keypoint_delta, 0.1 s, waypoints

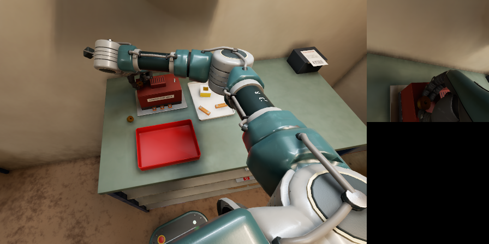R -170 488 490, 0 100 -1, 42 1 91, 22, tips 16 28 123, 23 66 125, 6 65 124, -10 40 64, -21 39 57. Base. Head -24 57. Camera 605, 0 84 54, 100 0 0

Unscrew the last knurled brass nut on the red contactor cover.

R503499500529501518471501484t500508498i499494499m500497499r500500495l501501498 B500500500 E502498
